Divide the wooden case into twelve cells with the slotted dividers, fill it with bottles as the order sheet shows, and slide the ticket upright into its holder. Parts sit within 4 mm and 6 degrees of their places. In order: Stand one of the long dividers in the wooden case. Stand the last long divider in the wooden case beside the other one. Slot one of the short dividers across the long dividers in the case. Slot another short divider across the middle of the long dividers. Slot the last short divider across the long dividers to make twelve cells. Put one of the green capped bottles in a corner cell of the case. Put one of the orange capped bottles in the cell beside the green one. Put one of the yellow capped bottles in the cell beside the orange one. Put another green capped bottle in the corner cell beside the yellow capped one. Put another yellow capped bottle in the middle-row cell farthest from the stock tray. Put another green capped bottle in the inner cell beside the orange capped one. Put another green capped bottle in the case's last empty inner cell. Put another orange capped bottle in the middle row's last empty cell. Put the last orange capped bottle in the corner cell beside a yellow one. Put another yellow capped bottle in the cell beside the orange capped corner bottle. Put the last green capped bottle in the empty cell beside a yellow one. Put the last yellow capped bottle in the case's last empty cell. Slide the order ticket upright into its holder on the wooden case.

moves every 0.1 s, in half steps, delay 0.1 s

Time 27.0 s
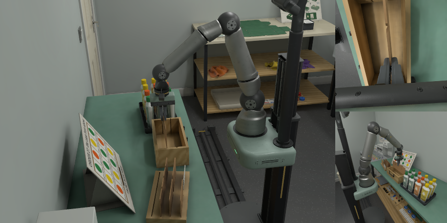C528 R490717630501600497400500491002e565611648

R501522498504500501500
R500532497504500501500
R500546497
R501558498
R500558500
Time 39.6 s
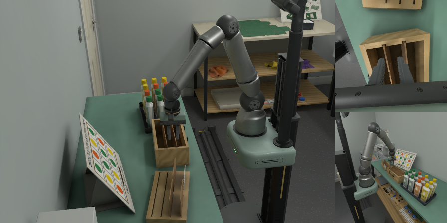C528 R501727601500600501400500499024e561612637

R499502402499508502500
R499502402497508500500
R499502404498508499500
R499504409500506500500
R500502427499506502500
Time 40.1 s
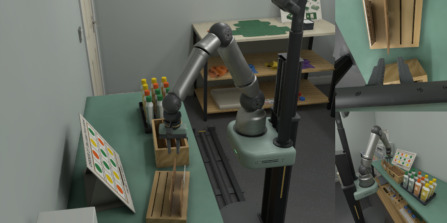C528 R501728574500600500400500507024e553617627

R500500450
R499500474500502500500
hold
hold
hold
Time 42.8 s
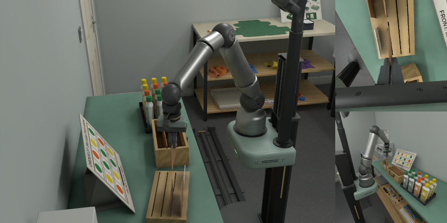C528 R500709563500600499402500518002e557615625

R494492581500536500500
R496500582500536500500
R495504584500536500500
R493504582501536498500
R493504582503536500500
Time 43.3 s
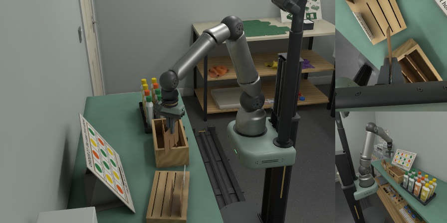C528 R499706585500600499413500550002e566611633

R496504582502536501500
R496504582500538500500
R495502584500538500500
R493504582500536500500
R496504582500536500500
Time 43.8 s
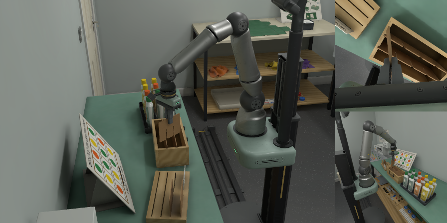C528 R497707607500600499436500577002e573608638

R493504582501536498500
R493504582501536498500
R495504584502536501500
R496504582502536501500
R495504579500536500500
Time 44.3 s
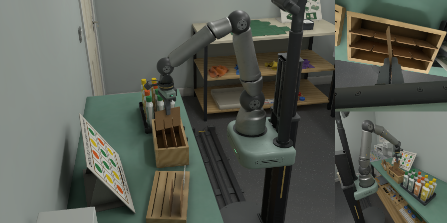C528 R495708630500600500467500594002e575608641

R494504568501530498500
R497502553501524498500
R498500529
R498500509502504501500
hold
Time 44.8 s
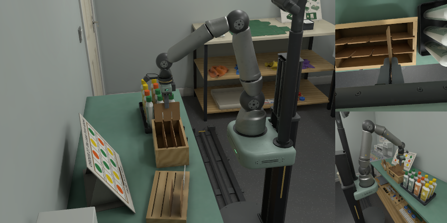C528 R494709646501600500491500600002e574608644

hold
R500508500499498502500
R500518500497498500500
R500522500
R500522500
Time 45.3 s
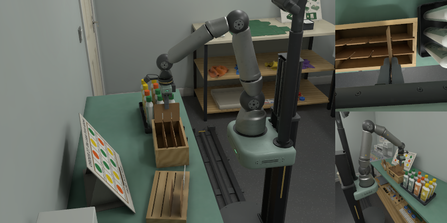C528 R494711646500600500490500600002e573608644

R500524500
R500526500
R500528500
R500532500
R500536500
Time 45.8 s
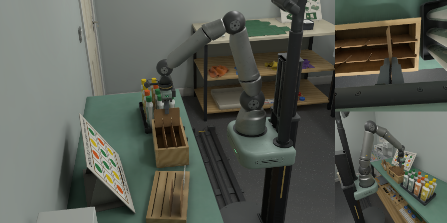C528 R494718646500600499490501600002e570609644

R500536500
R500536500
R500536500
R500540500
R501544498
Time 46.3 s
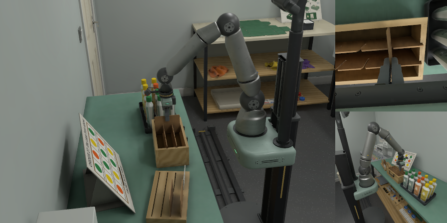C528 R494728646500600499490501600002e563611644

R500540500
R500532500
R500520500
R500510500
R500504500
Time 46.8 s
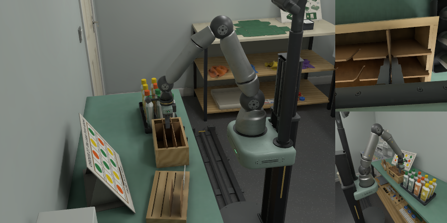C528 R494737646500600499490501600002e557614645

hold
hold
R500500500500500500522
hold
hold
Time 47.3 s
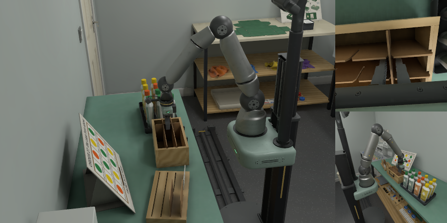C528 R494738646500600499490501600024e557614645

hold
hold
hold
R500472500
R500446493500498500500
R502446461500486500500
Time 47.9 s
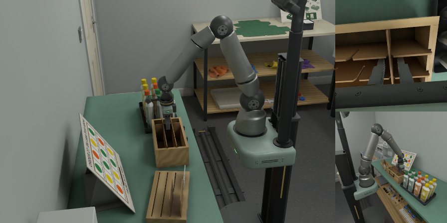C528 R494736646500600499490501600024e558613645

R501464426500472500500
R502482404500466500500
R503494397500466500500
R501500396501466498500
R502502394500466500500
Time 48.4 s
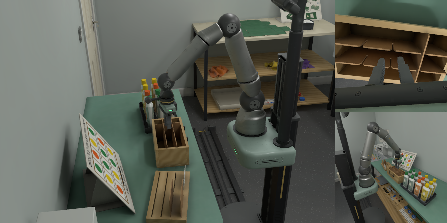C528 R495727627500600500467500594024e564611640

R502502394500466500500
R501502396500466500500
R501502396500466500500e472514477
R501502396500466500500
R501502396498466499500
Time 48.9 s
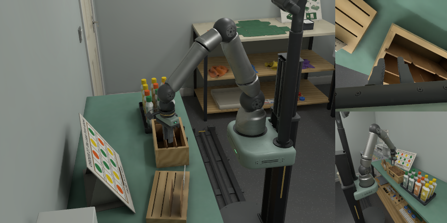C528 R495727597500600500438500579024e558614633

R502502394498466499500
R503500397499466502500
R504502395499466502500
R503502397500466500500
R501502396500466500500
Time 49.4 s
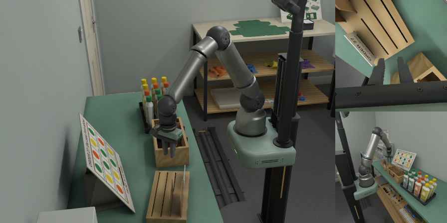C528 R496727569500600500416500555024e550620622

R501502396500466500500
R502502394499464502500
R501502396499466502500
R502500401500468500500
R502502421500474500500
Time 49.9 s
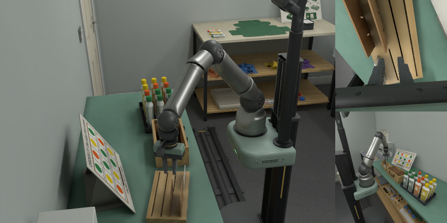C528 R497728540500600500403500524024e542630608

R501502446500482500500
R500500473
R500500490497498500500
hold
hold
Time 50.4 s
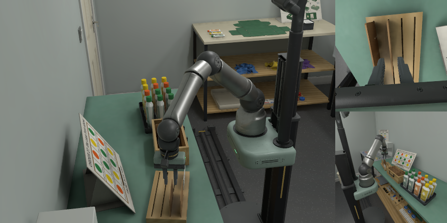C528 R497728527500600500401500510024e539637600

R500508490500500500500
R499520482
R498534483
R499542492
R500538497
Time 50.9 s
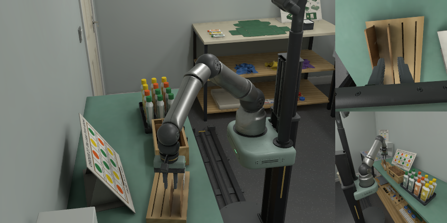C528 R497732524500600500401500510024e538640597

R500530500
R500516500
hold
R500500500
R499500502500500500476
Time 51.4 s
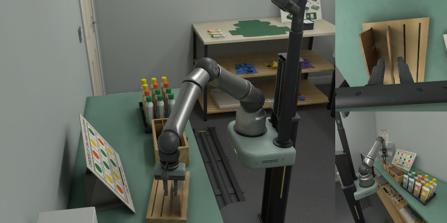C528 R497739524500600500401500510024e536643596

hold
hold
hold
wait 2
R500478500
R500452500
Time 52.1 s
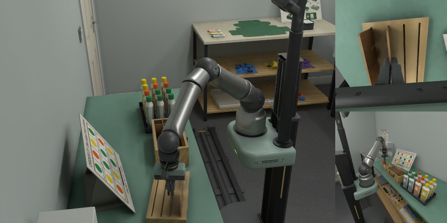C528 R497739524500600500401500510002e536643596

R500424500
R500406500
R500396503500504500500
R502398511500508500500
R501424541501520498500
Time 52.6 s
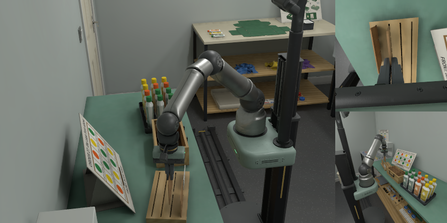C528 R497717524500600500401500511002e541636600

R501452576501532498500
R499478594500536500500
R500494600500536500500
R499504602501536498500
R499504602501538498500
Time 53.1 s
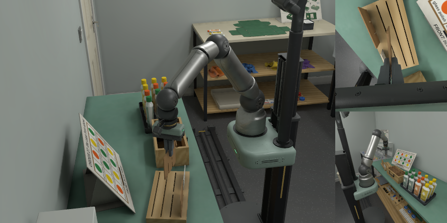C528 R497706544500600500407500538002e549623614

R499504602500538500500
R500502603500536500500
R500502603501536498500
R500504600501536498500
R500504600502536501500
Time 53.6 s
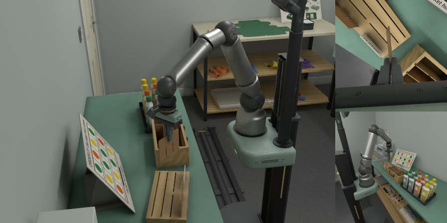C528 R496707572500600500427501568002e560614627

R499504602502536501500
R499504602500536500500
R499504602501536498500
R500502603501538498500
R499504602500538500500
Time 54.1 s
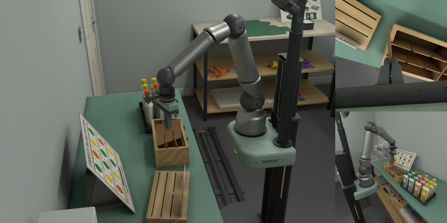C528 R496708600500600500454500589002e569610635

R500504600500536500500
R501504596500534500500
R500502580500528500500
R499502557503520500500
R498500529503512500500
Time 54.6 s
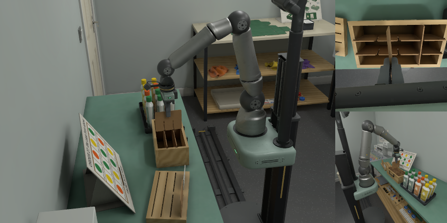C528 R496709626500600499485501599002e575608640

hold
R500500500
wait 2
R500500500
R500506500
R500514500
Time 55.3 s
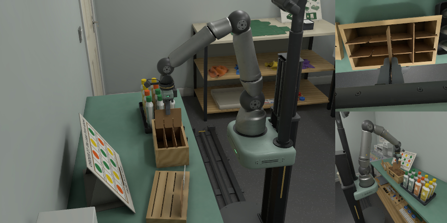C528 R496709630500600500491500600002e575608641

R502520501
R502522501
R500522500499500502500
R500524500
R500528500
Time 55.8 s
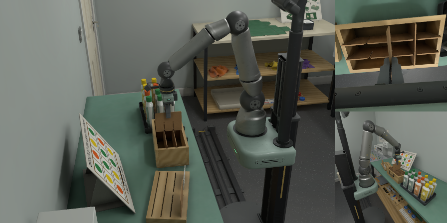C528 R496714630500600500491500600002e572608641

R500532500
R498534499
R500536500
R500536500
R500534500
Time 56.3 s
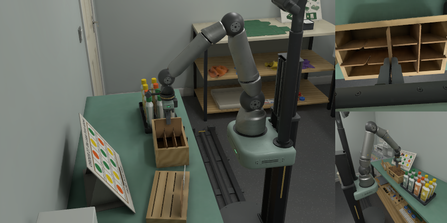C528 R496723630500600500491500600002e567610640

R500538500
R500544500
R500544500
R500536500
R500524500
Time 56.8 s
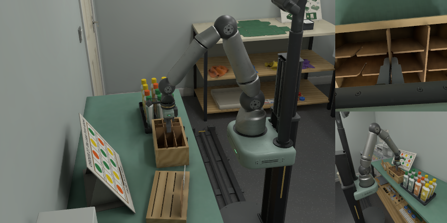C528 R496734630500600500491500600002e560612640

R500514500
R500508500
hold
hold
R500502500500500500522
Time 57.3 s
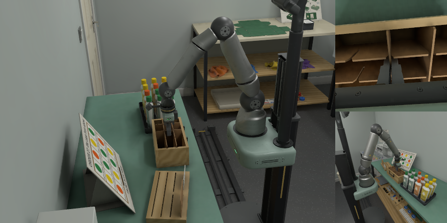C528 R495738630500600500491500600002e557614640

hold
hold
hold
hold
hold
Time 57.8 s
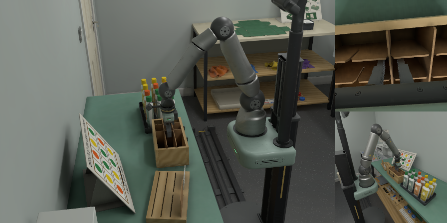C528 R495738630500600500491500600024e557614640

R500470500
R502444494500496500500
R506444462500484500500
R507462428500470500500
R508482406500464500500
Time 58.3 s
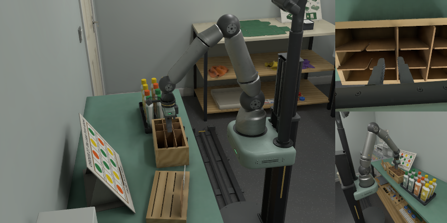C528 R496728624500600500482500598024e563611639

R510494400500462500500
R510500400500462500500
R510502400500462500500
R510502400500462500500
R510502400498464499500
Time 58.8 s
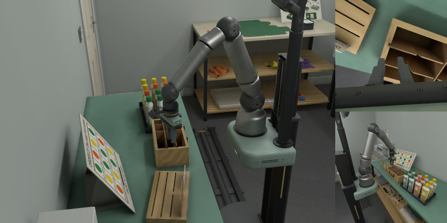C528 R499727597500600500448500586024e562612633

R511502398498464499500
R510502400500462500500
R510502400500462500500
R510502400499462502500
R509502399499462502500
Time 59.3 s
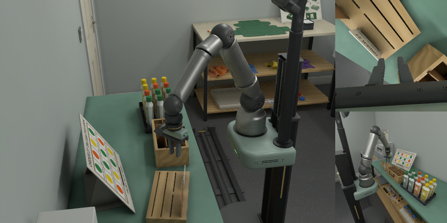C528 R502727569500600500422500562024e555617623

R510500400500462500500
R511500398498462499500
R510502400500464500500
R510502400499464502500
R511502403499464502500
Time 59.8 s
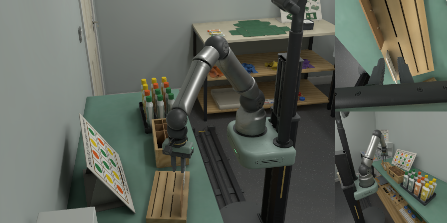C528 R505728541500600500405500530024e548625611

R509502422500470500500
R506502442500478500500e482530471
R503500470
hold
R500500500498500499500
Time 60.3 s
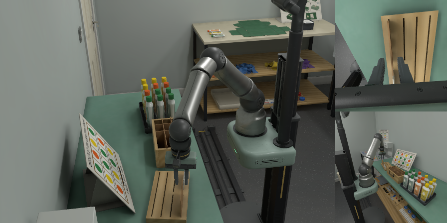C528 R507728526500600501401500510024e543633601

hold
hold
R500508490499498502500
R498520483
R496534485
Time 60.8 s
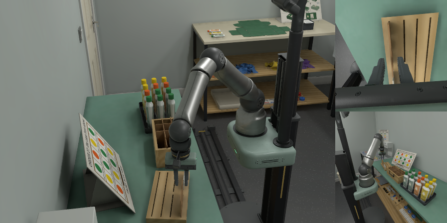C528 R507729524500600499400500509024e543634600

R499542492
R500540497
R500530500
R500516500
hold
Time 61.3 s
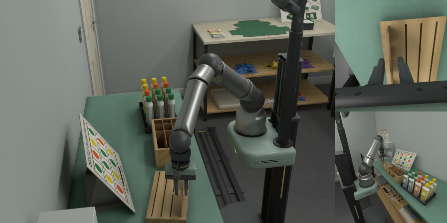C528 R507738523500600499400500509024e540638597

hold
R500498500500500500476
hold
R500500500
hold
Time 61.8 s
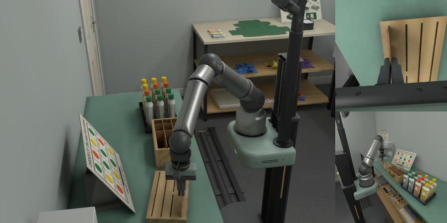C528 R507739523500600500400500509002e540639596

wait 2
R500478500
R500454500
R500424500
R500406500
R500396503500504500500
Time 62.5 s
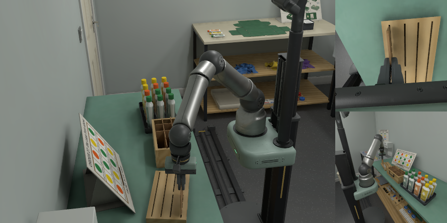C528 R507729523500600499400500509002e542635599

R498402509500510500500
R496424535501520498500
R493452562501530498500
R491476578500536500500
R492492584502538501500
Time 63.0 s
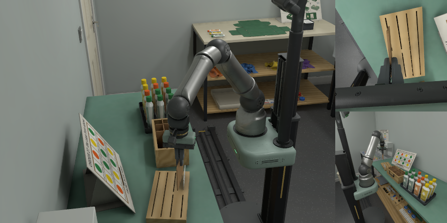C528 R506707530500600499403500524002e549626607

R492502587501538498500
R492504587501536498500
R489504587500536500500
R491502586500536500500
R491502588501536498500
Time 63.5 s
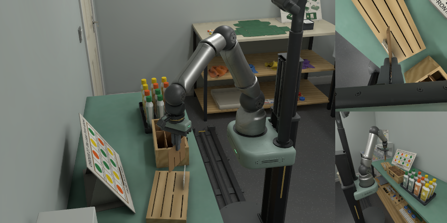C528 R503706554500600499417500556002e557617620

R492504587501536498500
R491504586500536500500
R491504586502536501500
R492504587500538500500
R492504587501538498500
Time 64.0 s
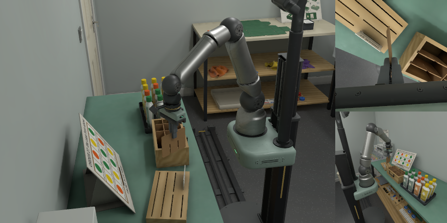C528 R501707578500600500442500581002e565611629

R491502586501536498500
R491504586500536500500
R492504587502536501500
R492504584502536501500
R493504570501530498500
